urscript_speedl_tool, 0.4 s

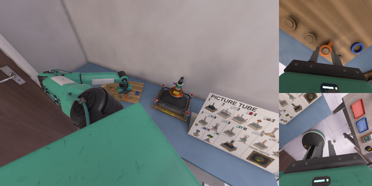R 494 305 -123, 1 100 0, 65 0 -76, 18. L -118 614 529, 1 100 0, 96 -1 28, 41. Base. Head 59 47. Camera 644, 0 73 68, 100 0 0

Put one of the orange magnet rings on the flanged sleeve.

speedl(in_tool([0.000, 0.000, 0.000, 0.00, 0.00, 0.00]), a=5) # right
rq_move(213) # right
speedl(in_tool([-0.013, 0.031, -0.077, 0.00, 0.00, 0.16]), a=5) # left
rq_move(182) # left
set_base([0.000, 0.000, 0.000])
set_head([0.00, 0.00])
